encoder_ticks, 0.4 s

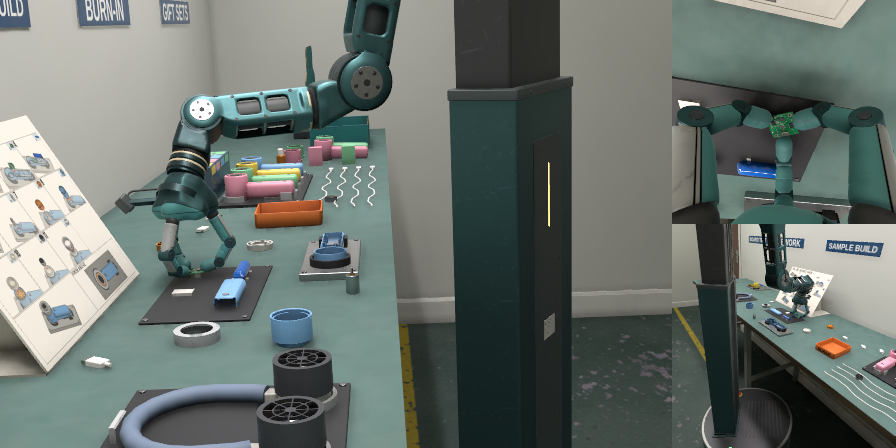R joints -47 5 83 35 -67 118, 290 306 8, 0 0 -100, 19 -98 0, 26, tips 0 -23 136, 16 10 136, -19 11 136. Torso joints 765. Base. Camera -669 1327 379, 54 -81 -21, -84 -55 -5
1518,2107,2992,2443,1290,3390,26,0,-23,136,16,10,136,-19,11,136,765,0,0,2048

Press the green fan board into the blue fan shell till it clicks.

1518,2107,3007,2439,1279,3398,10,0,-20,135,11,7,134,-12,7,133,765,0,0,2048
